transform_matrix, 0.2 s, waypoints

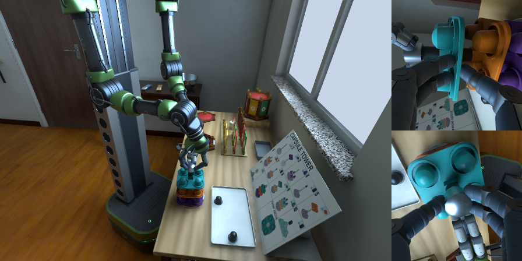R 486 -167 181, -17 -5 -98, -93 -32 17, 20, tips 0 -20 143, 12 16 145, -12 19 146. L 455 -116 116, 48 -87 -14, -6 12 -99, 3, tips 0 10 145, 12 -9 146, -12 -12 146. Base. Camera 809 -675 722, -44 73 -53, 85 53 3
right matrix: 0.321 -0.932 -0.166 0.486 -0.947 -0.317 -0.053 -0.167 -0.003 0.174 -0.985 0.181; gripper: 0.020; thumb: 0.000 -0.020 0.143; index: 0.012 0.016 0.145; middle: -0.012 0.019 0.146
left matrix: -0.874 -0.065 0.482 0.455 -0.487 0.122 -0.865 -0.116 -0.003 -0.990 -0.138 0.116; gripper: 0.003; thumb: 0.000 0.010 0.145; index: 0.012 -0.009 0.146; middle: -0.012 -0.012 0.146
base: 0.000 0.000 0.000

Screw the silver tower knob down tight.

right matrix: 0.318 -0.934 -0.163 0.487 -0.948 -0.313 -0.053 -0.167 -0.002 0.172 -0.985 0.178; gripper: 0.007; thumb: 0.000 -0.017 0.142; index: 0.012 0.014 0.144; middle: -0.012 0.015 0.145
left matrix: -0.874 -0.066 0.482 0.455 -0.486 0.124 -0.865 -0.116 -0.003 -0.990 -0.140 0.116; gripper: 0.000; thumb: 0.000 0.009 0.144; middle: -0.012 -0.011 0.145
